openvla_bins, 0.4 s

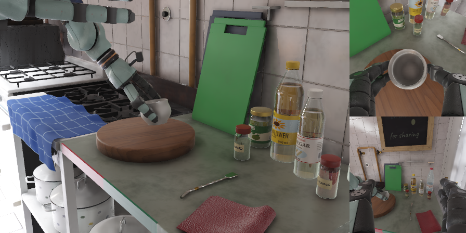R -138 -181 580, 69 -15 71, 72 30 -63, 152, tips 0 -92 177, 15 90 178, -15 90 178. L -60 -19 1090, 65 73 21, -3 30 -95, 79, tips 0 55 176, 15 -47 178, -15 -47 178. Camera 429, 0 -95 -30

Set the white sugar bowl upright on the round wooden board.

128 128 128 128 128 128 255 128 128 128 128 128 128 128 128 128 104 131 157 128 114 124 108 128 128 128 128 128 128 128 128 128
